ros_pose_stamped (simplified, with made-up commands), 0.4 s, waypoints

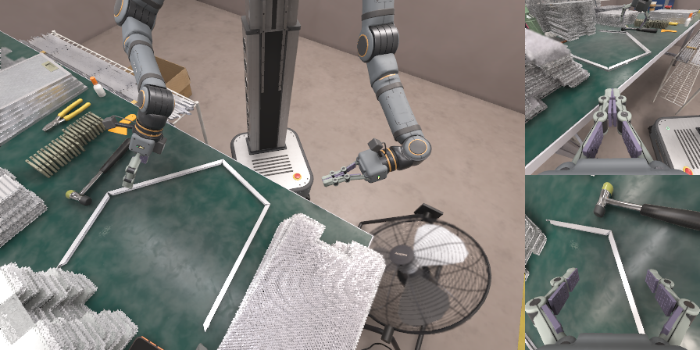R 404 -496 825, 22 -51 -84, -92 17 -34, 106. L 530 22 824, -2 -94 -35, -100 3 -3, 0. Camera 879 -245 1436, -54 13 -83, 20 98 1
right_pose: {position: {x: 0.4041, y: -0.4963, z: 0.8245}, orientation: {x: 0.581, y: -0.762, z: 0.278, w: 0.070}}
right_gripper: {position: 0.1059}
left_pose: {position: {x: 0.5299, y: 0.0223, z: 0.8243}, orientation: {x: 0.566, y: -0.594, z: 0.407, w: 0.402}}
left_gripper: {position: 0.0000}

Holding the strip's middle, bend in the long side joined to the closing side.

right_pose: {position: {x: 0.4024, y: -0.4959, z: 0.7972}, orientation: {x: 0.659, y: -0.652, z: 0.317, w: 0.200}}
right_gripper: {position: 0.1060}
left_pose: {position: {x: 0.5136, y: -0.0665, z: 0.8064}, orientation: {x: 0.543, y: -0.664, z: 0.323, w: 0.401}}
